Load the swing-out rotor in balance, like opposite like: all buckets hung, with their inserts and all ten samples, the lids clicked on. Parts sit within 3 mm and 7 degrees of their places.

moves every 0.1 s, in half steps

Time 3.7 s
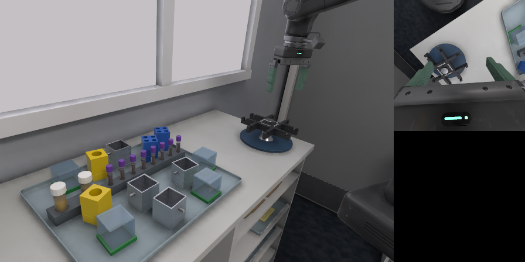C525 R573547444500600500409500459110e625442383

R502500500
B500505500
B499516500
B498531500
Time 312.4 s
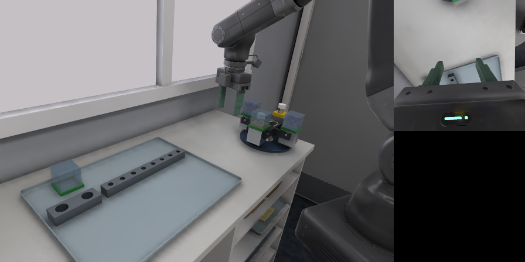C525 R528568443500600500555500416066e570452384

R408508449500538500500
R408508447500540500500
R406510447500540502500
R408508447500538502500
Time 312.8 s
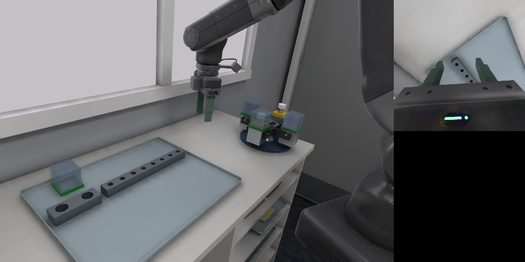C525 R508570432500600500528500404066e560455380

R410510448500538502500
R408510447500538502500
R408512447500538500500
R410512448500540500500
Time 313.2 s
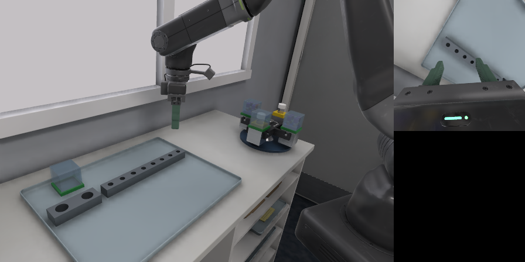C525 R487573421501600500500500400066e548460376

R410512448500540502500
R410512450500538502500
R408512449500538502500
R408514447500538502500
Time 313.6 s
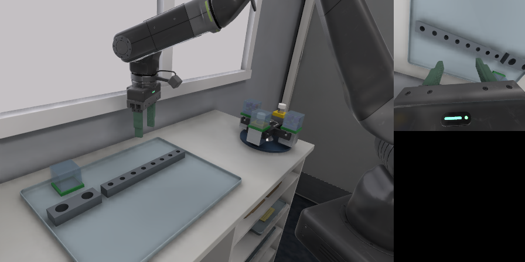C525 R466576410500600500471500404066e536469372

R410514448500538502500
R410514448500536500500
R410516450500532500500
R410518450500528502500
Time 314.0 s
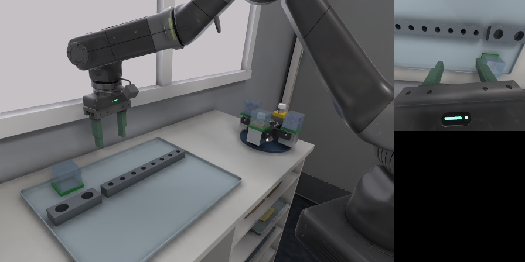C525 R446579399501600500446501416066e523481367

R410516450500524502500
R417516453500518502500
R429518458500514502500
R448514469500510502500
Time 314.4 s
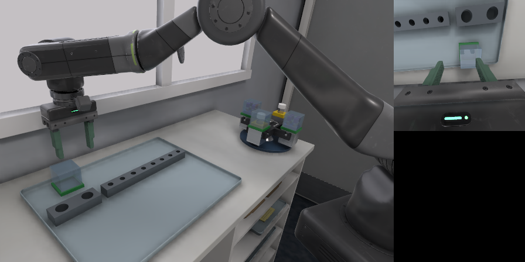C525 R428583389501600500434500425066e512497362

R466508479
R485502490
hold
hold
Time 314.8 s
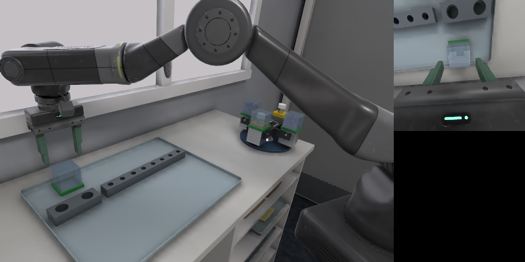C525 R423585386500600500433500426066e509503361

hold
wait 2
R504496501
hold
hold
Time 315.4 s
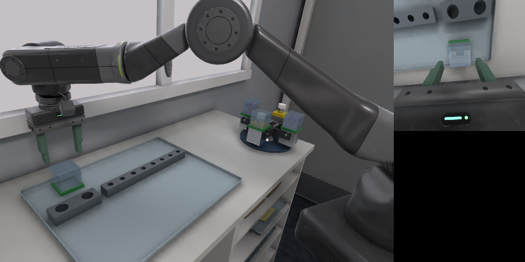C525 R423585386500600500433500426066e509502361

hold
R502512498500502500500
R504528499
R504544499
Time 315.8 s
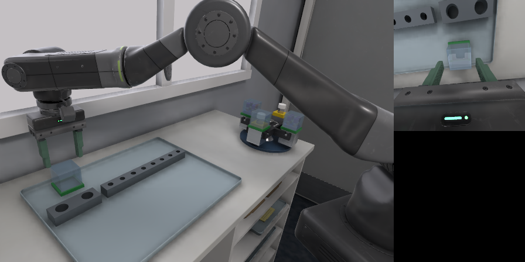C525 R423589386500600500432500426066e509503361

R502550500
R502546500
R502534498
R504522499
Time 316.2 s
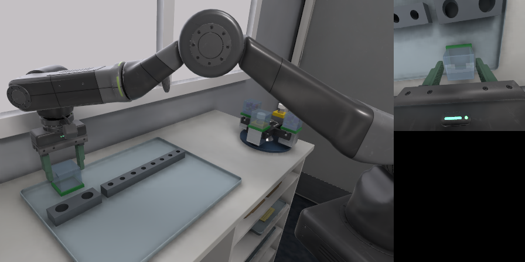C525 R423598386500600500432500426066e507508361

R502512498
R502504500
hold
R502498498500500500460
R502496498500500500460
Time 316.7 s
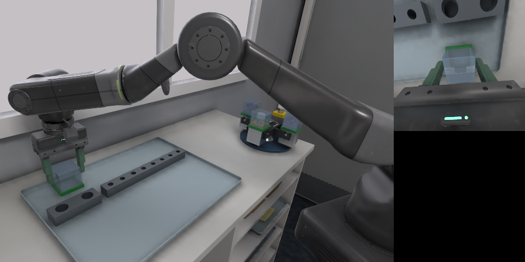C525 R423600386500600500432500426066e506509361

R502496498500500500460
hold
R504498501500500500490
R504498501500500500490
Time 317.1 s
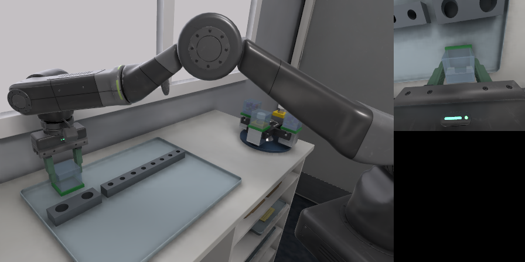C525 R423600386500600500432500426053e506509361

R502498498500500500490
R502498498
hold
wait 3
R502484498
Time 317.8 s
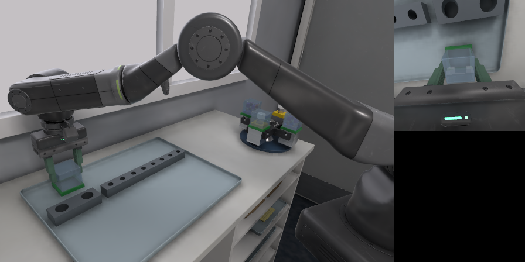C525 R423600386501600500432500426053e506509361

R502468500
R504450501
R510444503
R526448514
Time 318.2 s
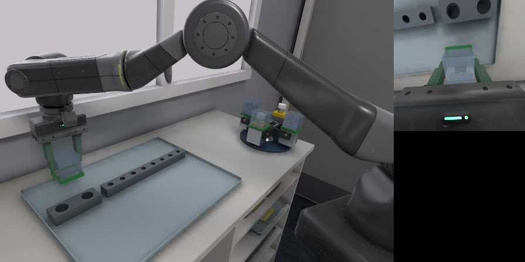C525 R424589387500600500432500426053e508504361

R547458528
R567462541
R582464549
R588466554
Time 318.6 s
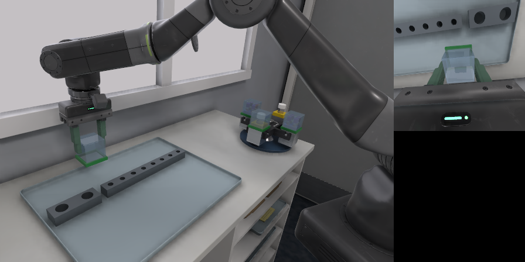C525 R439582396500600500432500426053e517489365

R590470554
R590472554
R589474556
R587474556
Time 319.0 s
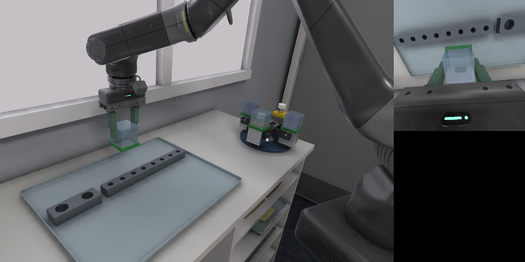C525 R458577409500600500432500426053e529475371

R590474554
R590476554
R590478554
R589478556
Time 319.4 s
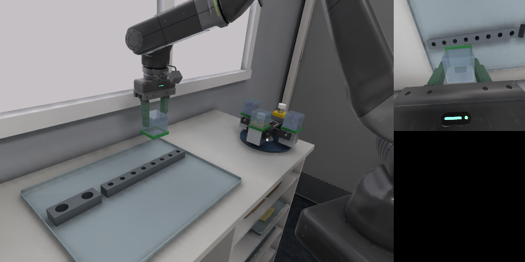C525 R477572421500600500432500426053e541465376

R589478556
R589478556
R590478554
R592480554
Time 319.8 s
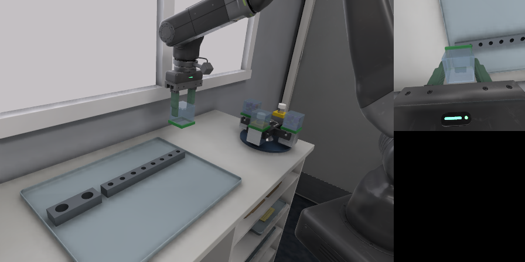C525 R496567433500600500432500426053e553459381

R592482554
R589482556
R589480556
R591482556
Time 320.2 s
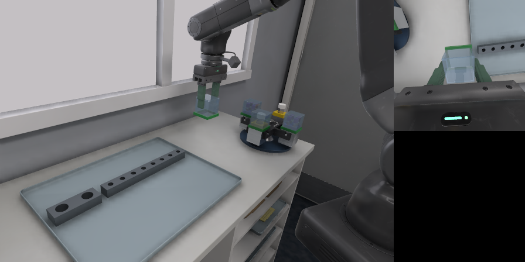C525 R516564445500600500432500426053e563455385

R592482554500498500500
R592482554
R590482554
R589484556
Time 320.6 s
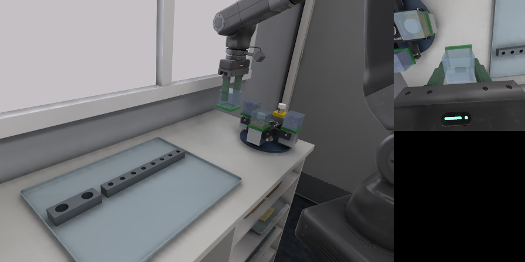C525 R535560458500600499433499426053e572452389

R589486556
R589486556
R592486554
R592488554
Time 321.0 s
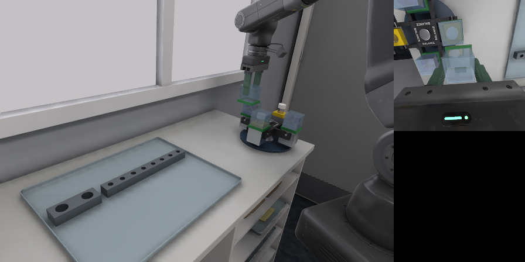C525 R555558470500600499433499426053e580452394

R589488556
R589490556
R589490556
R590492554
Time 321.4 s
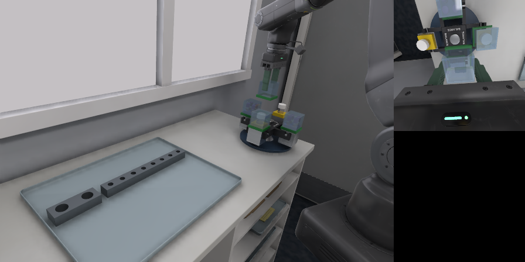C525 R574556483500600499433499426053e587454401

R588494554
R582498551
R573500544
R552502531
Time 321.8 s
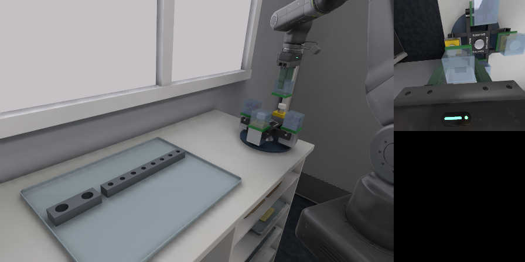C525 R591556493500600499433499426053e593457409

R534502521
R515502508
hold
hold
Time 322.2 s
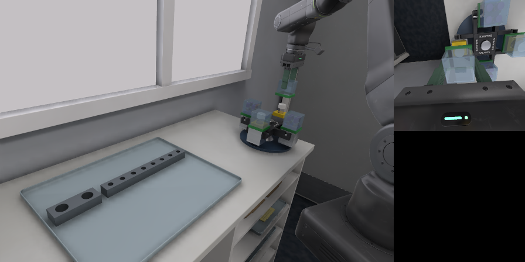C525 R594556495500600499433500426053e595459411

hold
R500498498
R498498498
R499500496
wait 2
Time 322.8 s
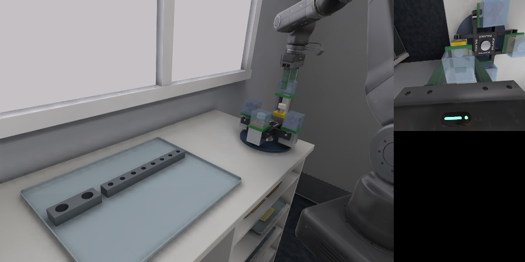C525 R594557495500600500433500426053e595459411

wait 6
R500514502498498502500
R501532506495496505500
R501546504
R502550498
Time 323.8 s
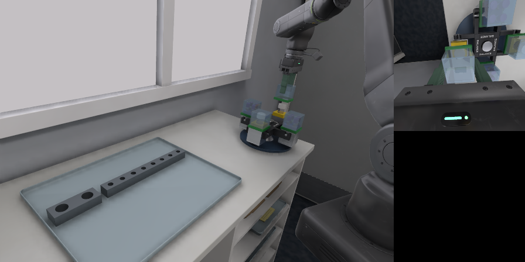C525 R594563496498600497434496425053e595462415

R501550494
R499548496500500500500
R499540496
R499530496
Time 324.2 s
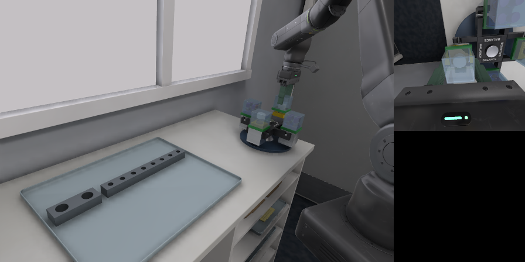C525 R594574496498600497434496425053e594465419

R498520498
R498514498
R501510496
R501508496
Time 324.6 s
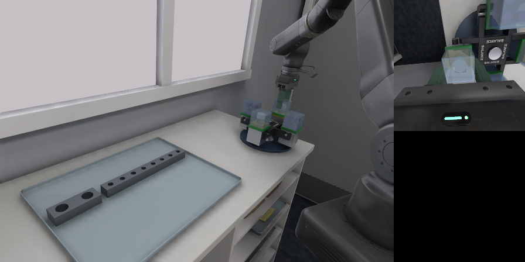C525 R594577496498600497434496425053e593466421

R501508496
R500506498
R500502498
hold
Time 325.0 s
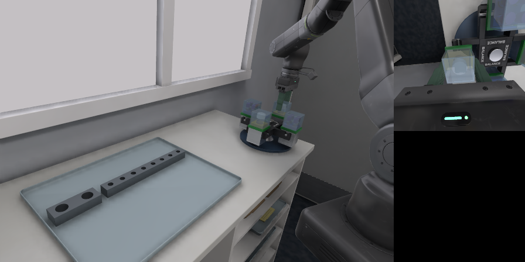C525 R594579495498600497434496425053e593467421

hold
R498502498504500497500
R497506496507500495500
R497510496
